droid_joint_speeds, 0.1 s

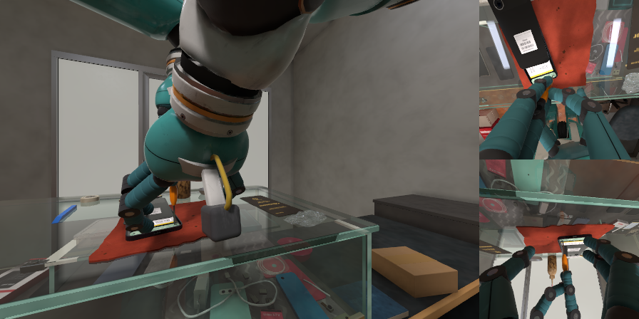R joints 125 48 -105 138 54 -73 31, 419 -49 46, 72 8 -69, -11 99 0, 75, tips 0 -47 146, 12 45 147, -12 45 147. L joints 116 26 -80 69 -70 93 -34, 468 -52 98, -1 1 -100, -20 -98 -1, 0, tips 0 -8 135, 12 -19 156, -12 -17 157. Torso joints 484. Base. Head -22 0. Camera 191 -34 113, 92 -38 0, -38 -92 0

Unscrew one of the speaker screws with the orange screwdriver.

[0.00, 0.00, 0.00, 0.00, 0.00, 0.00, 0.00, 0.41, 0.000, 0.000, 0.000, 0.000, 0.000, 0.000, 0.000, 0.000, 0.000, 0.08, 0.04, -0.16, 0.00, 0.07, -0.14, 1.66, 1.00, 0.000, 0.000, 0.000, 0.000, 0.000, 0.000, 0.000, 0.000, 0.000, 0.000, 0.000, 0.000, 0.00, 0.00, 0.00]
